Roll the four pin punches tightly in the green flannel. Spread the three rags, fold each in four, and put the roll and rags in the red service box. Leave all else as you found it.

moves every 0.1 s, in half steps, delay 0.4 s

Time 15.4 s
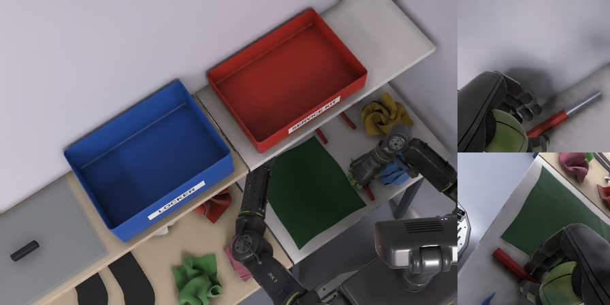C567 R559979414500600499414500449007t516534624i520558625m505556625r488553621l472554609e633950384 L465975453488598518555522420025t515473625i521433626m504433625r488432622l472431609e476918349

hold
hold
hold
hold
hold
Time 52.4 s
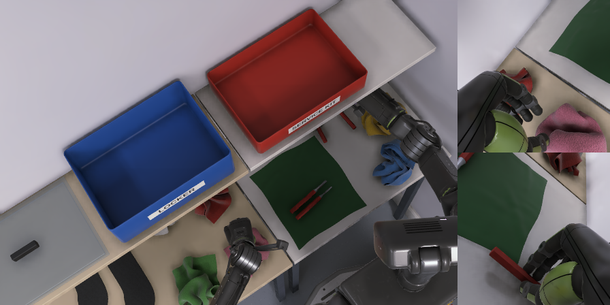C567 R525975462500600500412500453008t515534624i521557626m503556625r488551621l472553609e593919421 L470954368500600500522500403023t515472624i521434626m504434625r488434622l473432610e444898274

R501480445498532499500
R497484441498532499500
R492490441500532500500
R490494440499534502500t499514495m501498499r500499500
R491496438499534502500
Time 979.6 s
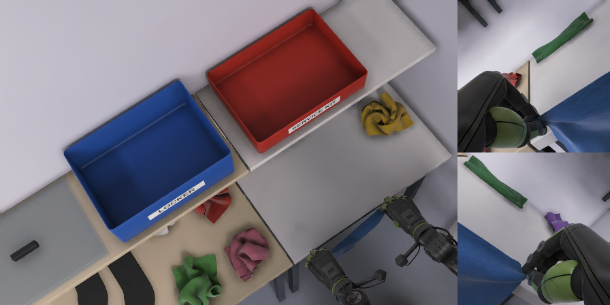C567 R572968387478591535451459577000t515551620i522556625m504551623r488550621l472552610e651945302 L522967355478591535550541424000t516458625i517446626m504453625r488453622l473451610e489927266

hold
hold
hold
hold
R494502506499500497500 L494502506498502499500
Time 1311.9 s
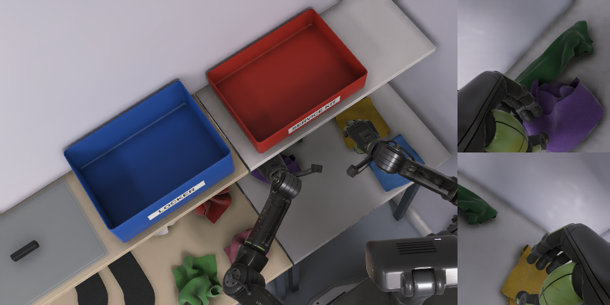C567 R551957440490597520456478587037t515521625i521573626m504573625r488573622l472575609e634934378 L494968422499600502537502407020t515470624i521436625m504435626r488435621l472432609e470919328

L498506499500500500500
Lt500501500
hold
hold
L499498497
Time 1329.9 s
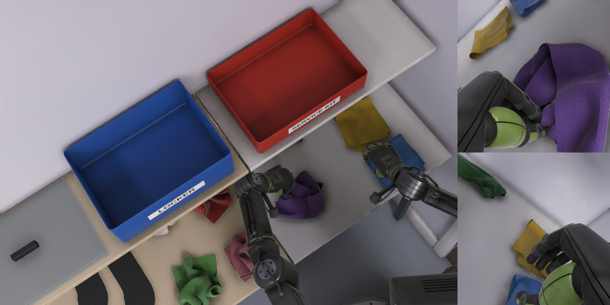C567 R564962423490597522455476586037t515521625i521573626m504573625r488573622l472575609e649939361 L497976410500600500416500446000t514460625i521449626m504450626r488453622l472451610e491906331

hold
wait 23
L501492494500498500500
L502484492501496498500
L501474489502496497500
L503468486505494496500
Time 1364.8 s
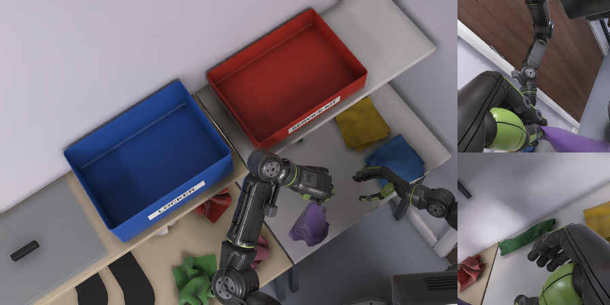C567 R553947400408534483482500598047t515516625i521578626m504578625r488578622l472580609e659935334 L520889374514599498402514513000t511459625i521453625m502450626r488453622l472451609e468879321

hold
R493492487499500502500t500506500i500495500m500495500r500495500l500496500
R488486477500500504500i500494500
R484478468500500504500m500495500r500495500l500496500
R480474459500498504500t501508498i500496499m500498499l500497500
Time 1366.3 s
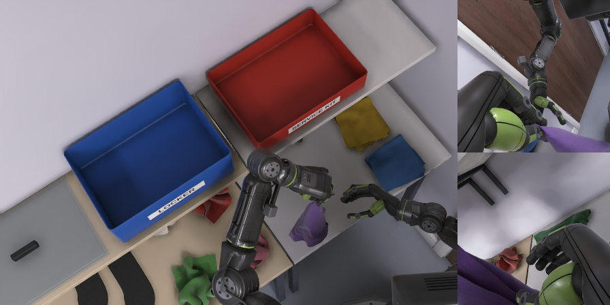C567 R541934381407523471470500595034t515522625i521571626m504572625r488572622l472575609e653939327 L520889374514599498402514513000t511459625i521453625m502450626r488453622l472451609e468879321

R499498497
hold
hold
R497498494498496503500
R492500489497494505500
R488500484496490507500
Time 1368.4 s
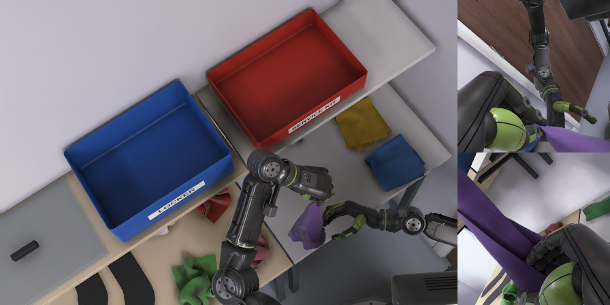C567 R528933366416506446446501584034t515522625i521571626m504572625r488572622l472575609e653936346 L520889374514599498402514513000t511459625i521453625m502450626r488453622l472451609e468879321

hold
hold
hold
hold
hold
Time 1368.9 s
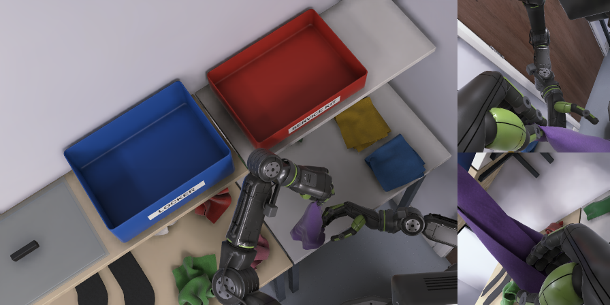C567 R528933366416506446446501584034t515522625i521571626m504572625r488572622l472575609e652937345 L520889374514599498402514513000t511459625i521453625m502450626r488453622l472451609e468879321

hold
hold
hold
hold
hold
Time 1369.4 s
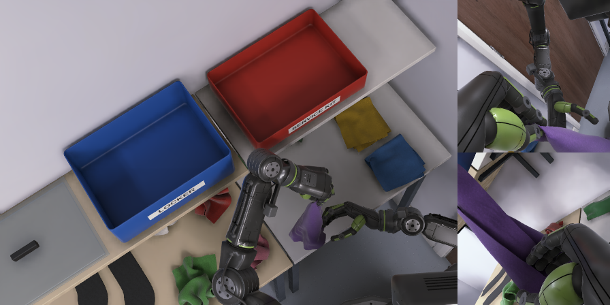C567 R528933366416506446446501584034t515522625i521571626m504572625r488572622l472575609e652937345 L520889374514599498402514513000t511459625i521453625m502450626r488453622l472451609e468879321

hold
hold
hold
hold
hold
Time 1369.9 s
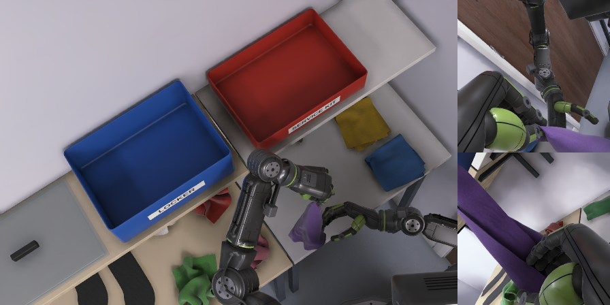C567 R528933366416507446446501584034t515522625i521571626m504572625r488572622l472575609e652937345 L520889374514599498402514513000t511459625i521453625m502450626r488453622l472451609e468879321

hold
hold
hold
R504498500501502498500 L500498496505500498500
R510498503 L499496497510498499500
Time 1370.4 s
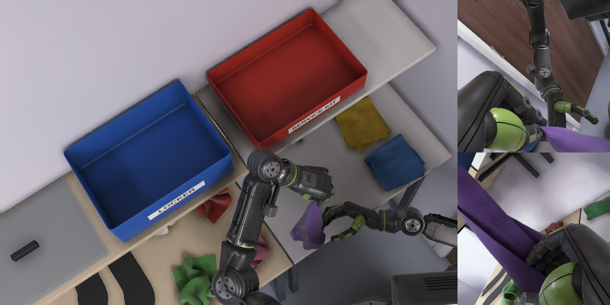C567 R528933366416507446446501584034t515522625i521571626m504572625r488572622l472575609e652937345 L520889374514599498402514513000t511459625i521453625m502450626r488453622l472451609e468879321

R513498505504504497500 L497496496516498500500
R517500510505508496500 L496498495520498497500
R519500511503510495500 L496498495521496496500
R518500508502508497500 L496498495523496497500
R517500507502508497500 L496498495523496497500
R518500508503508495500 L497500496522496498500
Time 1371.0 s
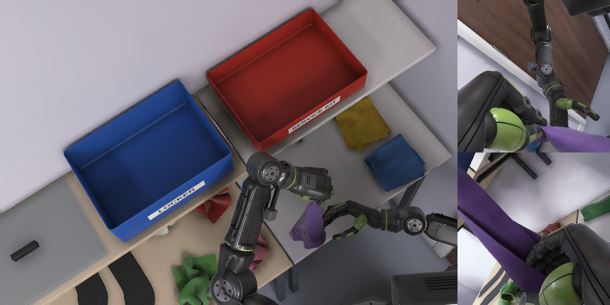C567 R529933367416508447447501585034t515522625i521571626m504572625r488572622l472575609e654936345 L520888374514599503402514513000t511459625i521453625m502450626r488453622l472451609e466880319

R518502508502508497500 L497500496520498497500
R518502508502510497500 L497498498521498496500
R519502506502510497500 L497498498523498497500
R520502505502510497500 L496500495522496498500
R519502506503510495500 L497500496522496498500
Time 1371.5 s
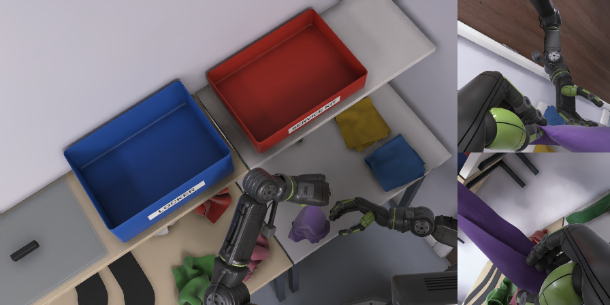C567 R535934370412514455455500589034t515522625i521571626m504572625r488572622l472575609e657935339 L519888375517595525402514513000t511459624i521453625m502450626r488453622l472451609e461885312

R518502505502510497500 L497500496523498497500
R518502505502510497500 L497500496521498496500
R519502506502510497500 L497500498520496497500e490514474
R516502504502508497500 L497500496517496498500
R511502501501506498500 L497500496513498498500
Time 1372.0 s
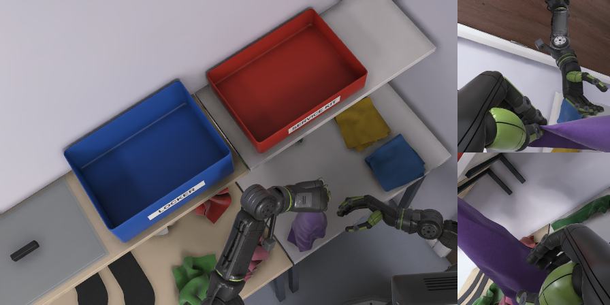C567 R539935373409517463462500593034t515522625i521571626m504572625r488572622l472575609e658936331 L518888375518589543402514513000t511459624i521453625m502450626r488453622l472451609e458890306

R505500498
hold
hold
hold
R501498498 L502496497502500501500
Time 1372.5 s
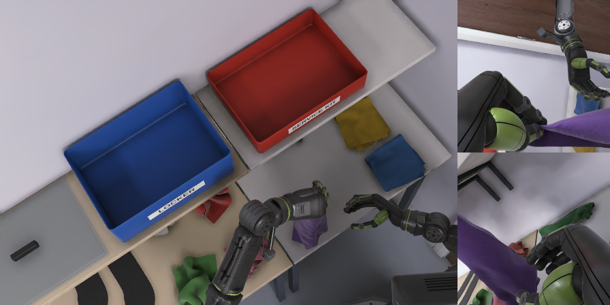C567 R544936375407521471470500596034t515522625i521571626m504572625r488572622l472575609e659935324 L518889376519579558402514513000t511459624i521453625m502450626r488453622l472451609e456895299

hold
hold
hold
hold
hold
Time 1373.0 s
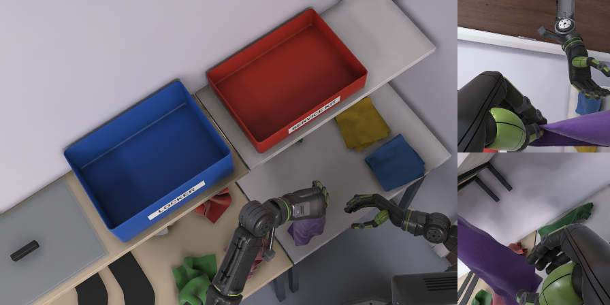C567 R544936375406521472471500596034t515522625i521571626m504572625r488572622l472575609e659935324 L518889376519578560402514513000t511459624i521453625m502450626r488453622l472451609e456895299

hold
hold
hold
hold
hold
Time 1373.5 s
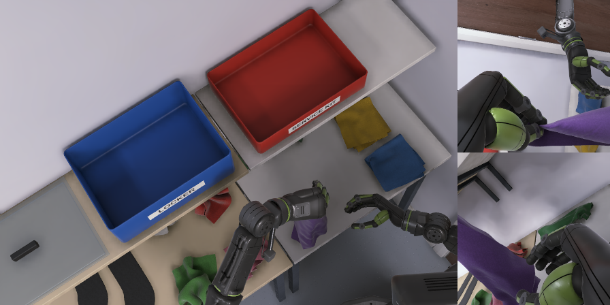C567 R544936375406521472471500596034t515522625i521571626m504572625r488572622l472575609e659935324 L518888376519578560402514513000t511459624i521453625m502450626r488453622l472451609e456895299

hold
hold
L501498498
hold
hold
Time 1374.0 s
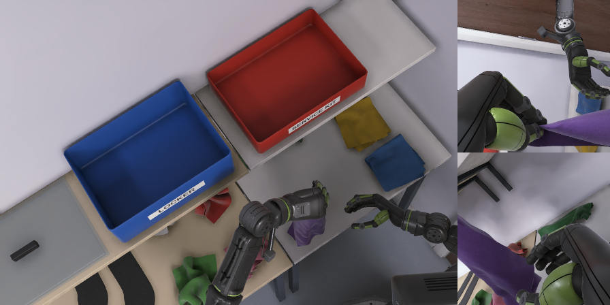C567 R544936375406521472471500596034t515522625i521571626m504572625r488572622l472575609e659935324 L518888376519578560402514513000t511459624i521453625m502450626r488453622l472451609e456895299

hold
hold
hold
hold
hold
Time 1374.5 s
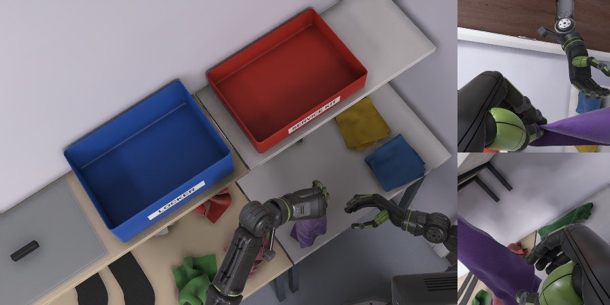C567 R544936375406521472471500596034t515522625i521571626m504572625r488572622l472575609e659935324 L518888376519578560402514513000t511459624i521453625m502450626r488453622l472451609e456895299

hold
hold
hold
hold
hold
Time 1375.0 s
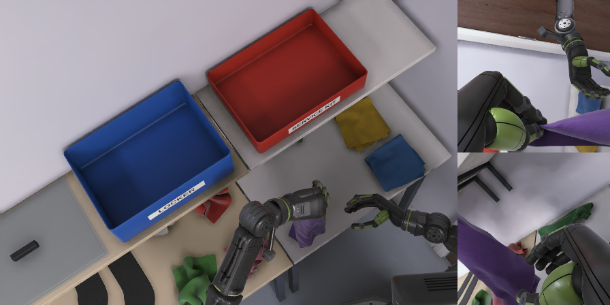C567 R544936375406521472471500596034t515522625i521571626m504572625r488572622l472575609e659935324 L518888376519578560402514513000t511459624i521453625m502450626r488453622l472451609e456895299

hold
hold
hold
hold
hold
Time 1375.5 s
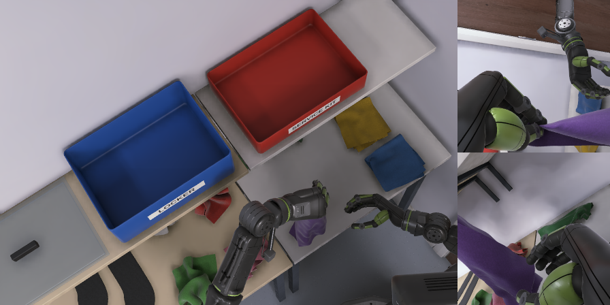C567 R544936375406521472471500596034t515522625i521571626m504572625r488572622l472575609e659935324 L518888376519578560402514513000t511459624i521453625m502450626r488453622l472451609e456895299

hold
hold
hold
R500500500501500498500 L501498498496502500500
R500502500 L501498498492502502500
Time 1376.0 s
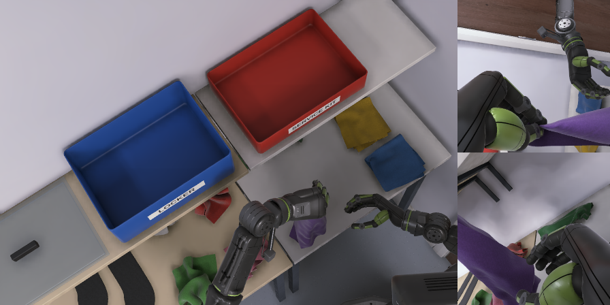C567 R544936375406521472471500596034t515522625i521571626m504572625r488572622l472575609e659935324 L518888376519578560402514513000t511459624i521453625m502450626r488453622l472451609e456895299

R499506502502500497500 L502496497486504504500
R498508503502498497500 L502496497482506504500
R497508505500498496500 L502496497482506504500
R497508505501498494500 L502496497482504504500
R496508503503498495500 L502496497482506504500
R496508503503498495500 L502496497482506504500
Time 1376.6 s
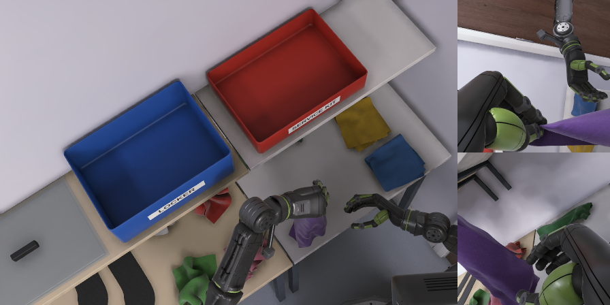C567 R544937376407523472471500596034t515522625i521571626m504572625r488572622l472575609e659936324 L518889376519582555402513514000t511459624i521453625m502450626r488453622l472451609e457893302

R496508503 L505496496482506504500
R496508503500498496500 L502496497482504504500
R498510503501498494500 L502498497482504504500
R497510505503498495500 L502498497482506504500
R496508503503498495500 L502496497482506504500
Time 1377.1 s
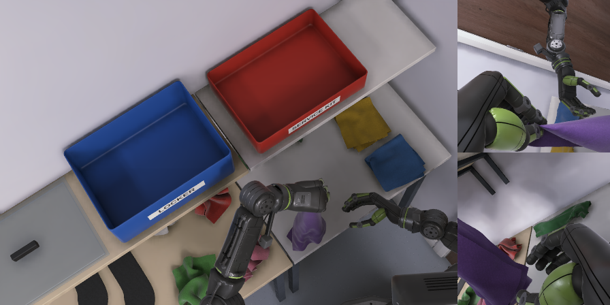C567 R543941377409527470469500595034t515522625i521571626m504572625r488572622l472575609e657936327 L518888375519591538402513517000t511459624i521453625m502450626r488453622l472451609e459887308

R496506503 L501496498482506504500
R498508503500498496500 L502498497482506504500
R498510503501498494500 L502498497482506504500
R495508504503498495500 L502496497482504504500
R495506504503498495500 L502498497482504504500
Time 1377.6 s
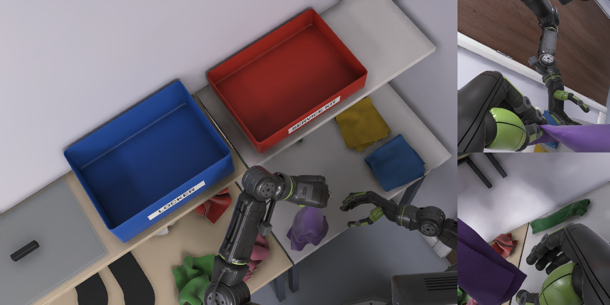C567 R542943379410531469467500595034t515522625i521571626m504572625r488572622l472575609e656937329 L518888374517596522403513520000t511459624i521453625m502450627r488453622l472451609e462883314

R497506501 L502498497485504503500
R498506499 L502498497489504503500
R500502500501500498500 L500498496
hold
hold
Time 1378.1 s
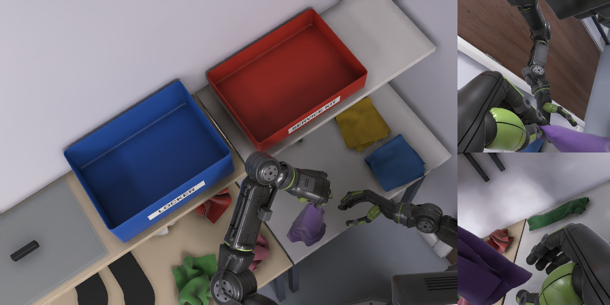C567 R541947380413536468465500594034t515522625i521571626m504572625r488572622l472575609e655937332 L519888373514599503403513522000t511458624i521453624m502450627r488453622l472451609e467879320

hold
hold
hold
hold
hold
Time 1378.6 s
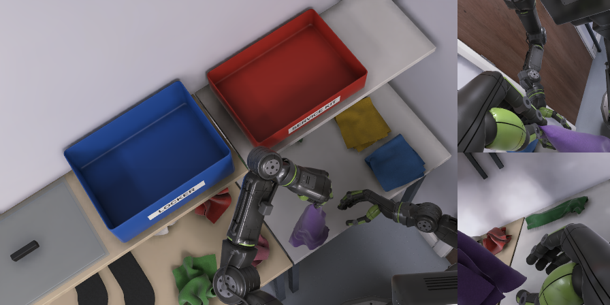C567 R541948381413538468465500594034t515522625i521571626m504572625r488572622l472575609e655938332 L519888373513599497404513523000t511458624i521453624m502450627r488453622l472451609e468878321

hold
hold
hold
hold
hold
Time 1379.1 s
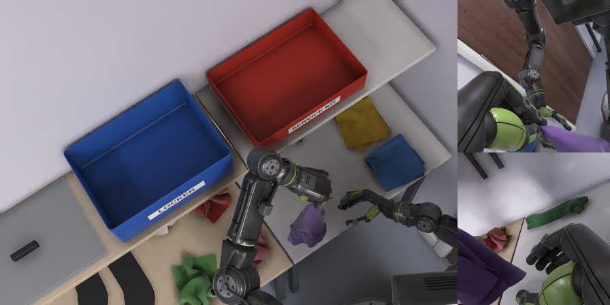C567 R541948381413538468465500594034t515522625i521571626m504572625r488572622l472575609e655938332 L519888373513599497404513523000t511458624i521453624m502450627r488453622l472451609e468878321

hold
hold
hold
hold
hold
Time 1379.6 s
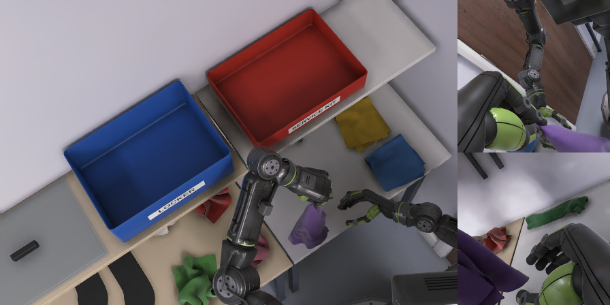C567 R541948381413538468465500594034t515522625i521571626m504572625r488572622l472575609e655938332 L519888373513599497404513523000t511458624i521453624m502450627r488453622l472451609e468878321

hold
hold
hold
hold
hold
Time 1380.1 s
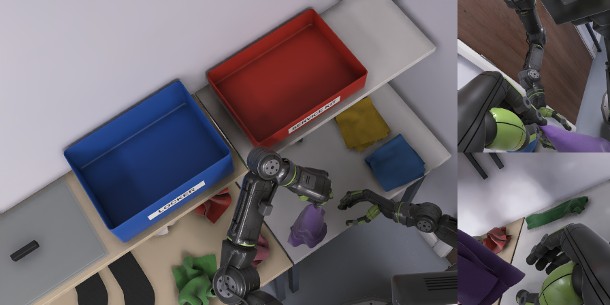C567 R541948381413538468465500594034t515522625i521571626m504572625r488572622l472575609e655938332 L519888373513599497404513523000t511458624i521453624m502450627r488453622l472451609e468878321

hold
hold
hold
Re494504494
Re482512479
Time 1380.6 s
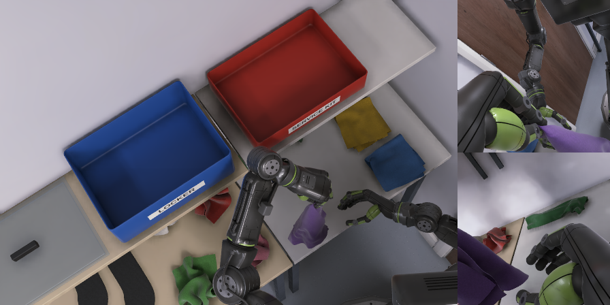C567 R541948381413538468465500594034t515522625i521571626m504572625r488572622l472575609e655938332 L519888373513599497404513523000t511458624i521453624m502450627r488453622l472451609e468878321

Re469520465
Re462522461
Re461518462
hold
R499498497e489504491
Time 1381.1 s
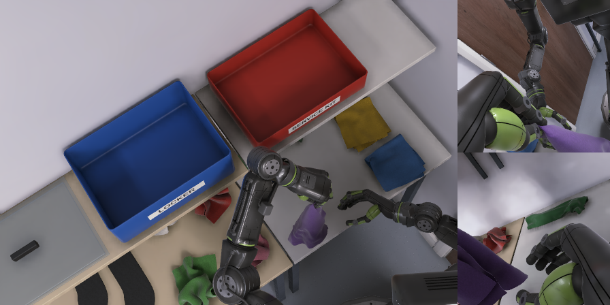C567 R541948381413538468465500594034t515522625i521571626m504572625r488572622l472575609e653939330 L519888373513599497404513523000t511458624i521453624m502450627r488453622l472451609e468878321

hold
hold
hold
hold
R493500496499496502500t500505500i500494500m500495500r500495500l500496500
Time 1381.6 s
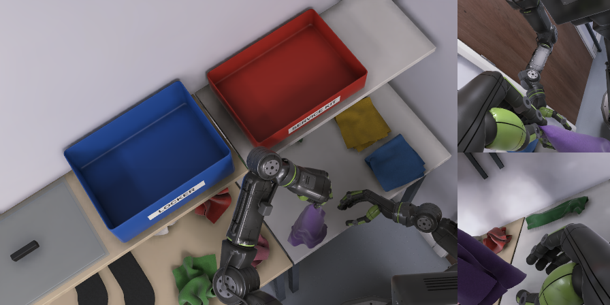C567 R541948381413538468465500594034t515522625i521571626m504572625r488572622l472575609e646942322 L519888373513599498404513523000t511458624i521453624m502450627r488453622l472451609e468878321

R483504493499494502500
R474506493498490503500m500495500r500495500l500495500
R469508490497486505500t501508498i500496499m500498499
R470508488497482505500t500501500i500500499m500499500l500498500
R474506485496482507500i500501500
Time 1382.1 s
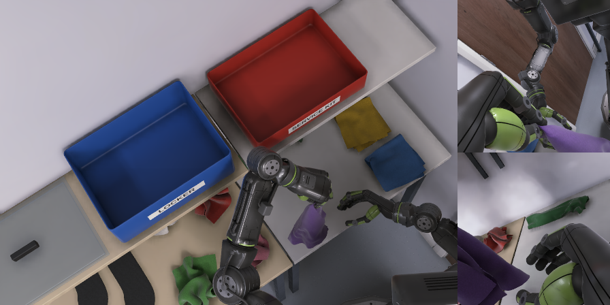C567 R541948380413537467464500593033t515523625i521570626m504571625r488571622l472574609e646942323 L519888373513599498404513523000t511458624i521453624m502450627r488453622l472451609e468878321

R478504486495480509500
R482504483495480509500
R485502482495480509500
R487500482495482509500
R486500483496486507500
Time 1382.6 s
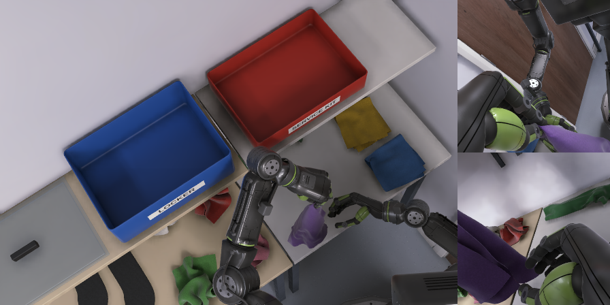C567 R533950377417532454452501588022t515529624i521565625m504566625r488566622l472569609e644943331 L519888373513599497404513523000t511458624i521453624m502450627r488453622l472451609e468878321

R486500481496488507500
R487500482494490506500
R487500482495490504500
R490500485498492503500
R492500489499496502500
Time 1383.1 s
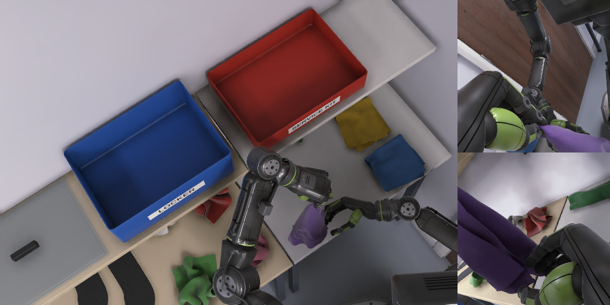C567 R529951373424523439438500578023t515528625i521566625m504566625r488566622l472569609e641943337 L519888373513599498404513523000t511458624i521453624m502450627r488453622l472451609e468878321

R498498492499498502500
R500498496
hold
hold
hold
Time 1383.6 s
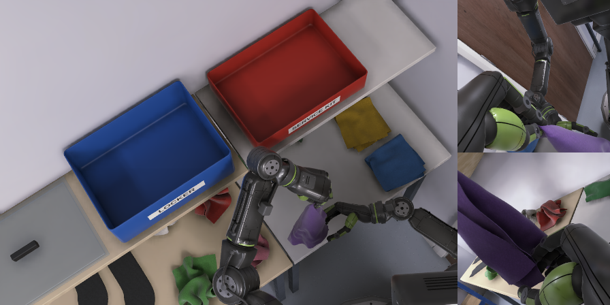C567 R526951369428518433432500573023t515528625i521566625m504566625r488566622l472569609e637945338 L519888373513599498404513523000t511458624i521453624m502450627r488453622l472451609e468878321

hold
hold
hold
hold
hold
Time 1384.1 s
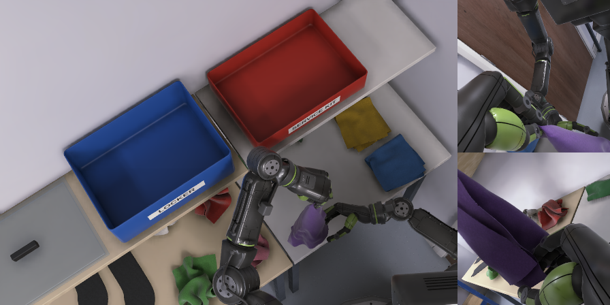C567 R526951368428517432431500573023t515528625i521566625m504566625r488566622l472569609e637945337 L519888373513599498404513523000t511458624i521453624m502450627r488453622l472451609e468878321

hold
hold
hold
hold
hold
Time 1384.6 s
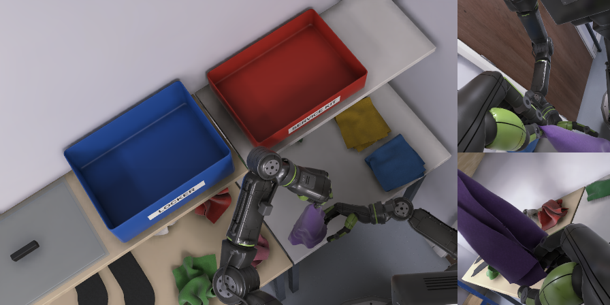C567 R526951368428517432431500573023t515528625i521566625m504566625r488566622l472569609e637945337 L519888373513599498404513523000t511458624i521453624m502450627r488453622l472451609e468878321

hold
hold
hold
hold
hold
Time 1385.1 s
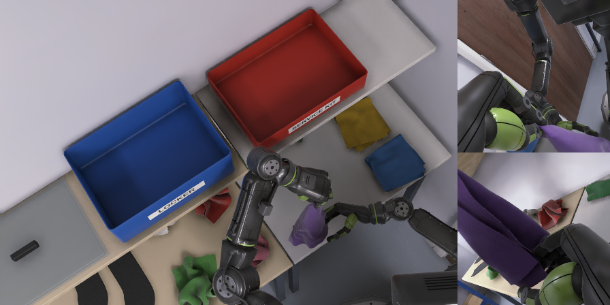C567 R526951368428517432431500573023t515528625i521566625m504566625r488566622l472569609e637945337 L519888373513599498404513523000t511458624i521453624m502450627r488453622l472451609e468878321

hold
hold
hold
hold
hold
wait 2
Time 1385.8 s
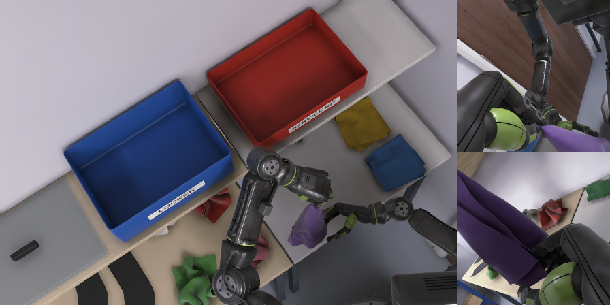C567 R526951368428517432431500573023t515528625i521566625m504566625r488566622l472569609e637945337 L519888373513599498404513523000t511458624i521453624m502450627r488453622l472451609e468878321

hold
R498502499
R498504499501500498500
R500506500
R500504500
R500502500
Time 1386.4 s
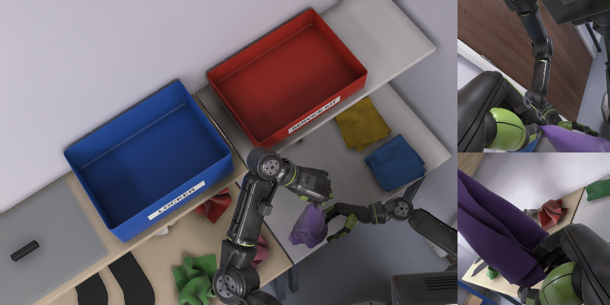C567 R526951368428517432431500573023t515528625i521566625m504566625r488566622l472569609e637945337 L519888373513599498404513523000t511458624i521453624m502450627r488453622l472451609e468878321

hold
R499498497
hold
Rt500505500i500495500m500495500r500495500l500494500
hold
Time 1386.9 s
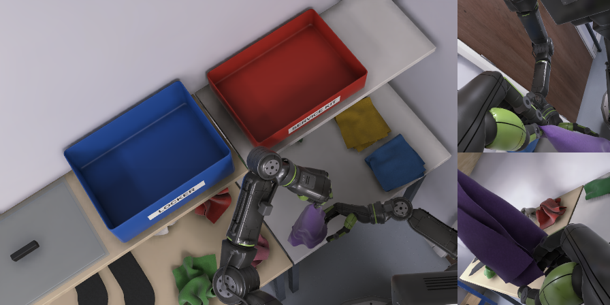C567 R526953369429518432431500573023t515528625i521566625m504566625r488566622l472569609e637945338 L519888373513599498404513523000t511458624i521453624m502450627r488453622l472451609e468878321

Rt500505500i500494500m500495500r500494500l500494500
Rt500505500i500494500m500495500r500494500l500494500
Rt500505500i500494500m500495500r500494500l500494500
Rt500505500i500494500m500495500r500494500l500494500
Rt500505500i500494500m500494500r500494500l500494500
Rt500505500i500494500m500495500r500495500
Rt500505500i500494499m500494500r500494500l500494500
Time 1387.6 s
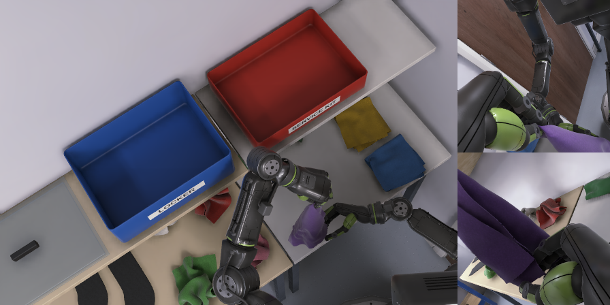C567 R526953369429518432431500573010t515535625i521559626m504559626r488559622l472560610e636945338 L519888373513599498404513523000t511458624i521453624m502450627r488453622l472451609e468878321

Rt500507499i500493498m500494499r500494500l500495500
Rm500494499
Rt500508497m500498498
Rt501519493i498489496m500495497
Rt503529487i497483493m501493496
